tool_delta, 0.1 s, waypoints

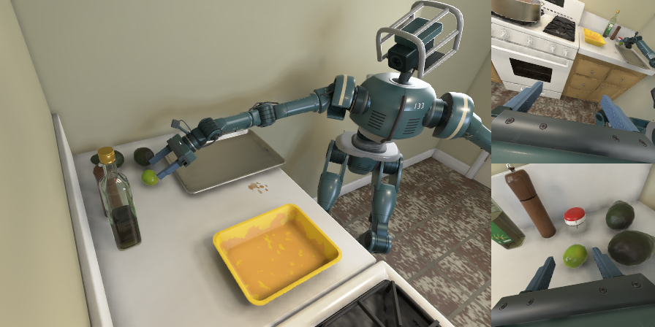R -237 606 746, -75 48 -45, -51 0 86, 71. L 958 497 708, -82 43 -38, -46 -9 88, 110. Camera 659, 5 60 80, 100 -8 0

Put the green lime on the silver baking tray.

R491499525500500501497 L500500500
